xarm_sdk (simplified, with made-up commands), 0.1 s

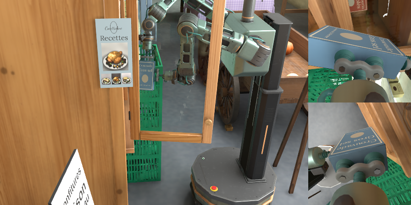R 583 -4 1078, 8 34 -94, 97 -25 -1, 0. L 545 33 1008, 97 -26 0, -10 -36 93, 0. Camera 716 1783 1827, -9 -87 -49, -100 9 1
right.set_servo_cartesian([583.2, -3.6, 1077.5, -179.3, -20.5, 75.4])
right.set_gripper_position(0)
left.set_servo_cartesian([545.0, 33.3, 1008.0, 90.1, -22.1, 75.1])
left.set_gripper_position(0)

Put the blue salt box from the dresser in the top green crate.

right.set_servo_cartesian([582.7, -2.3, 1075.7, -179.6, -20.5, 75.4])
left.set_servo_cartesian([544.0, 32.4, 1010.1, 90.0, -22.1, 75.1])
left.set_gripper_position(850)
